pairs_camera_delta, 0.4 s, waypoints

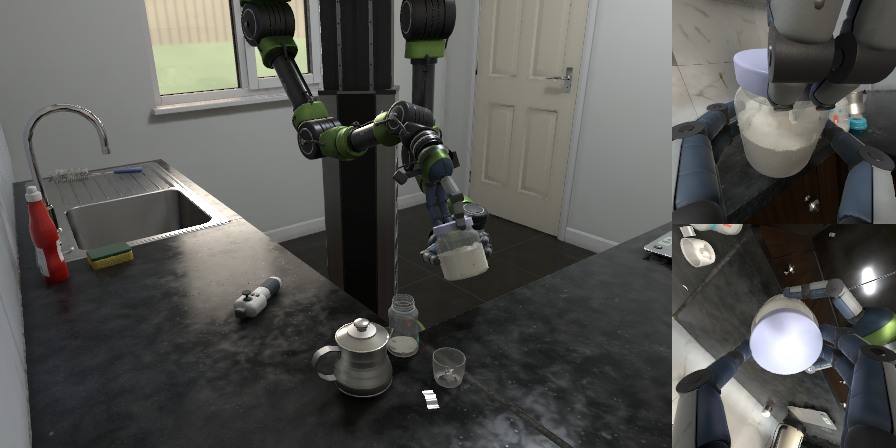R 225 -2 952, 28 96 -1, -12 4 99, 68, tips 0 -41 145, 12 44 147, -12 43 146. L 239 58 959, -6 19 -98, -95 28 11, 76, tips 0 44 145, 12 -50 147, -12 -49 147. Camera 516, -4 -93 -36

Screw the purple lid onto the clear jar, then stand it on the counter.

R: position x=+0 y=+2 z=+0 rotation rx=+12.0 ry=+42.2 rz=-0.6 grip=-15 thumb thumb_x=+0 thumb_y=+35 thumb_z=-10 index index_x=+0 index_y=-30 index_z=-6 middle middle_x=+0 middle_y=-30 middle_z=-6 | L: position x=+0 y=-1 z=+1 rotation rx=+0.3 ry=-0.8 rz=+0.3 grip=-14 thumb thumb_x=+0 thumb_y=-35 thumb_z=-8 index index_x=+0 index_y=+31 index_z=-4 middle middle_x=+0 middle_y=+31 middle_z=-4
